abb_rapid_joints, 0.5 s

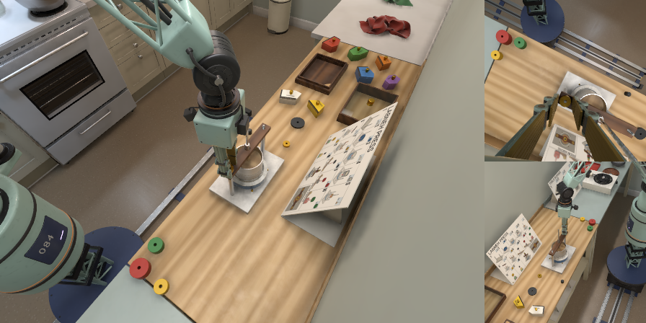R joints -17 33 112 0 35 29, 704 201 1009, 0 0 -100, 21 98 0, 37. Torso joints 161. Base. Camera 788 -196 1626, -6 55 -83, 100 6 -3
MoveAbsJ [-16.6,33.4,111.5,0.0,35.0,28.8], vmax, fine, tool0;
g_MoveTo 37.1;
Set_torso [160.6];
Set_base [0.0,0.0,0.0];

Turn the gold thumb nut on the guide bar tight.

MoveAbsJ [-16.6,33.4,111.5,0.2,35.0,-16.8], vmax, fine, tool0;
